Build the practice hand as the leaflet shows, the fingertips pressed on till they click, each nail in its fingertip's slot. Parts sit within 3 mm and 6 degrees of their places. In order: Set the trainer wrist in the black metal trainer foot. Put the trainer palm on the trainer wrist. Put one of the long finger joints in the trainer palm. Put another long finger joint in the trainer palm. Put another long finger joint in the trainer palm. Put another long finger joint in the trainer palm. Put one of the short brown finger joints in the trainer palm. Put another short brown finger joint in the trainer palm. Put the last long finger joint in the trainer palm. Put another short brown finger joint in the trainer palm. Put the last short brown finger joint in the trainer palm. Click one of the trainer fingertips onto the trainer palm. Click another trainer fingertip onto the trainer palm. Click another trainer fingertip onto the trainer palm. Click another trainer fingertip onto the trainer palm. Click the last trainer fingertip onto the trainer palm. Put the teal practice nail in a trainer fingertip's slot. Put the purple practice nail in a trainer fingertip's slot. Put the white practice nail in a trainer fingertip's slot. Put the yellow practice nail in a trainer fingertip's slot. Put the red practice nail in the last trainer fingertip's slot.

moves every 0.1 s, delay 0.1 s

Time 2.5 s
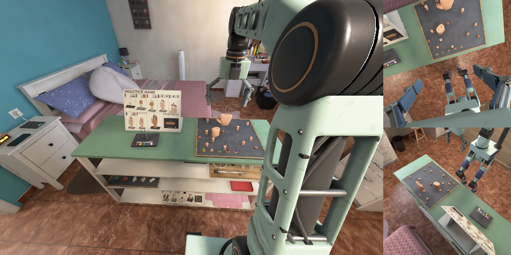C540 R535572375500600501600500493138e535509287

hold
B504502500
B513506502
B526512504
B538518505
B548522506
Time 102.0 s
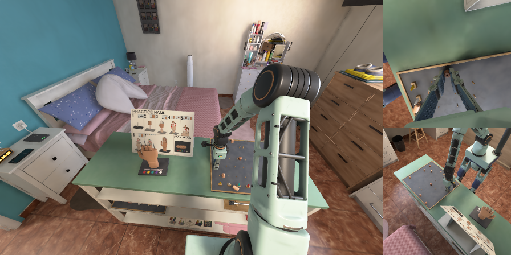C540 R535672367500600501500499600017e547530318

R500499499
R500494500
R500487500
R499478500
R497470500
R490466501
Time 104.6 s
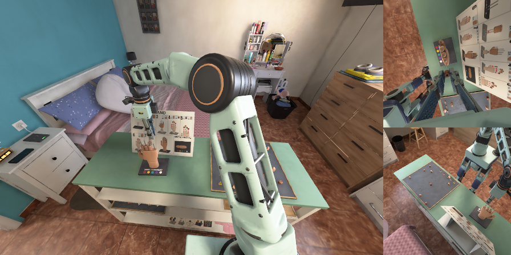C540 R448608368500600501501499600017e511524309

R499501500
hold
hold
hold
R501507500
R501515500
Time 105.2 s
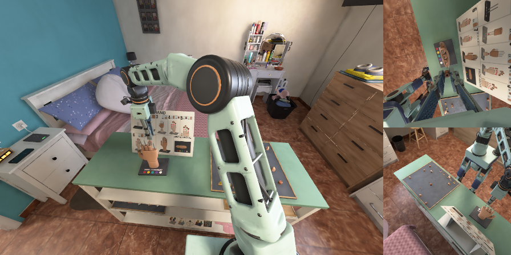C540 R448609368499600501501499600017e511524309

R501520500
R501520500501500500500
R501517500
R500512500
R500514500
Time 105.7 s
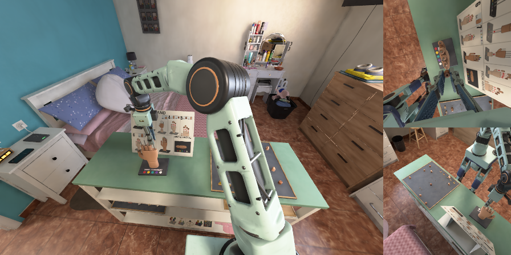C540 R448618368499600502501498600017e511526310

R500519500
R500522500
R500523500
R500517500
R500511500
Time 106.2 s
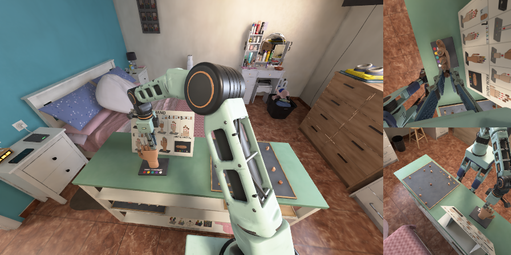C540 R448629368499600501501499600017e510529313

hold
hold
R500501500500500500513
hold
hold
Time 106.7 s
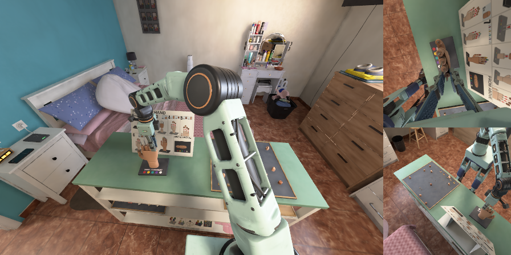C540 R448631368499600502501498600019e509529313

hold
R500498500
R500493500
R500485500
R500473500499500500500
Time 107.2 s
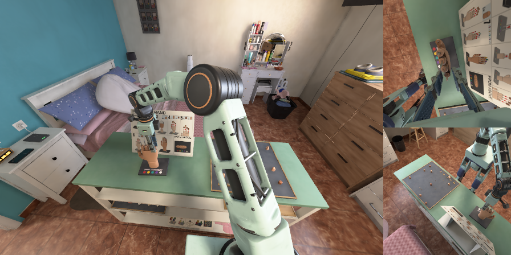C540 R448629368499600502501498600030e510528312

R500464500
R500460501499500499500
R500463501
R506472504
R514481508
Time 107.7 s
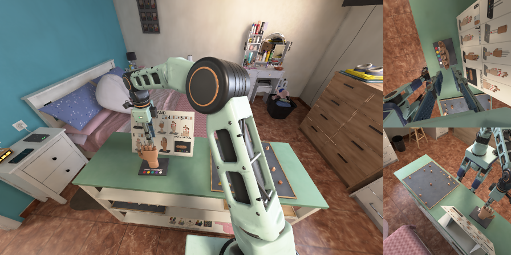C540 R448609368500600501501499600030e512524309

R527489515
R538496521499500500500e520499506
R547505525e524501508
R550513525
R549520523
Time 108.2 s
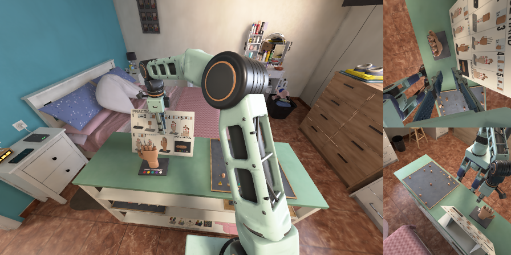C540 R467607379500600500501500600030e522524311

R549525521
R547528520
R546530519501500500500
R547532519
R546532520
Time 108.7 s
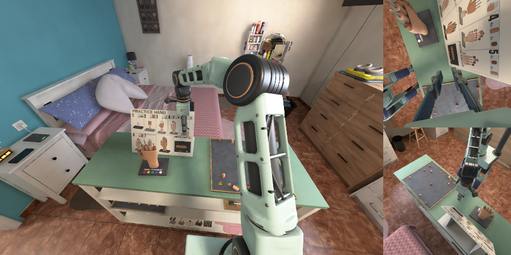C540 R494622390500600500501500600030e533527317

R544531522
R544531524
R543530525
R543529527
R542529529
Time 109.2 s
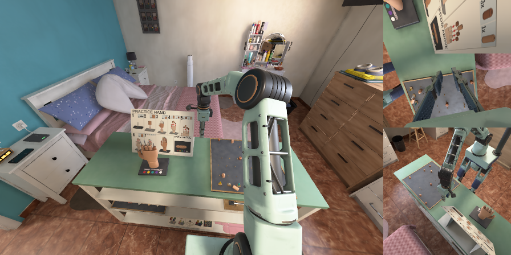C540 R518639403500600500500500600030e542539327

R542529529
R541528529
R540528528
R535525525502500500500
R529520520
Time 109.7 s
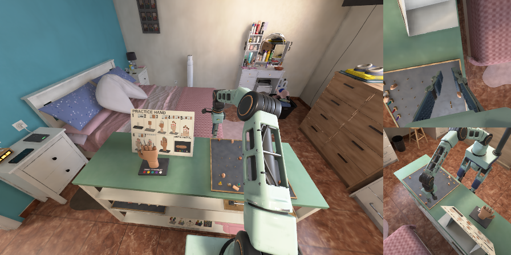C540 R541654419500600499501501600030e550560337

R520513515
R512509510501500499500
R505504505
hold
R500499500
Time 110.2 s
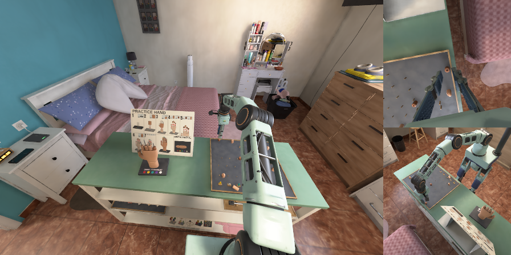C540 R549660425500600501501499600030e551568340

hold
hold
R500505500
R500510500
R501517499
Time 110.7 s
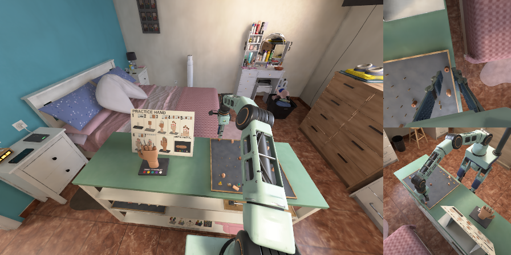C540 R549662425500600501501499600030e551568340

R501521499
R501519500
R500513500
R500508499
R500505500500500501481
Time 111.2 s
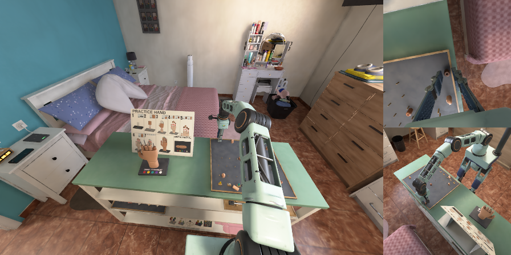C540 R549670425500600501501499600030e551572341

hold
hold
hold
R500499500
R500493500
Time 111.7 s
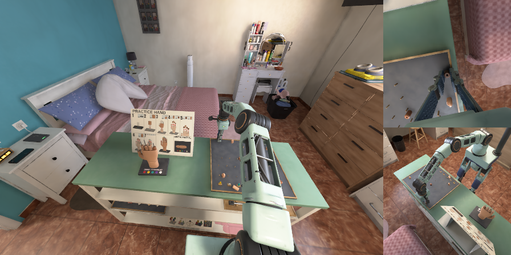C540 R549671425499600501501499600017e552573341

R500484500
R499475500
R497471498
R488468493
R476467486
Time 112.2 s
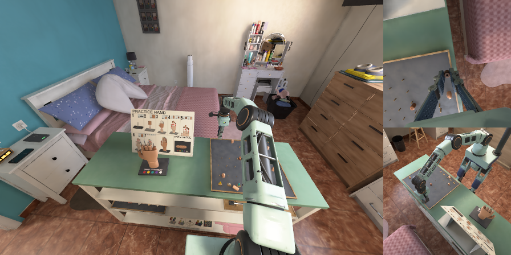C540 R548659424499600501501499600017e551563339

R465468478
R458470474
R454471472
R453471471
R453472472
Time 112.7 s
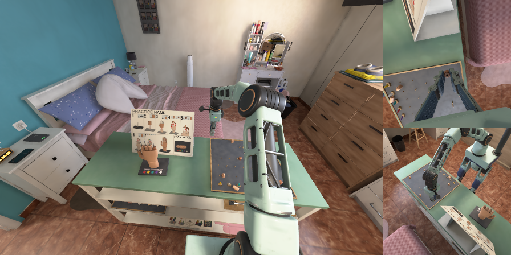C540 R527643411500600502501498600017e543541328

R453472473
R452471475
R451471476
R451471478
R451471481
